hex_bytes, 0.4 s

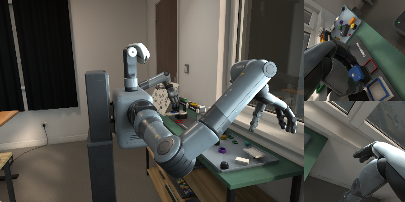R 395 253 695, 1 100 1, 100 -1 6, 96, tips 17 -13 122, 29 106 123, 6 107 125, -18 107 121. L 165 386 1612, 26 96 7, -25 0 97, 32, tips 17 -22 123, 26 -70 125, 6 -71 124, -14 -42 57. Base. Camera 515, 0 21 98, 100 2 0

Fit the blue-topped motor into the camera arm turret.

8008008008008008000008008008008008008008008008008008008007FE92E8687FA8097F3D31800800800800800800800800800800800800800800800
